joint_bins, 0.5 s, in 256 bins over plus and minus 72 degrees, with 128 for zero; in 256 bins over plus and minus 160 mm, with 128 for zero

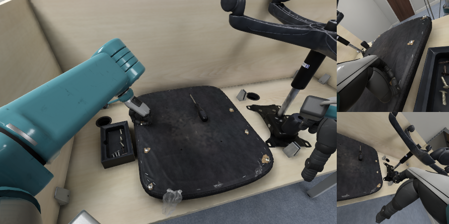R joints 116 33 -85 128 -106 96 -86, 426 -85 345, 0 0 -100, 100 0 0, 96, tips 15 -12 123, 21 106 124, 4 106 125. L joints 100 8 134 64 89 82 31, 505 387 65, 1 0 -100, -24 97 0, 1, tips 20 -34 105, 19 -57 107, 6 -43 68. Torso joints 286. Camera 146 42 596, 63 37 -68, 51 -86 0

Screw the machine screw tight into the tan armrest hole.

128 128 128 128 128 128 128 255 128 128 128 128 128 128 128 128 128 111 135 120 76 105 153 108 0 128 128 128 128 128 128 128 128 128 128
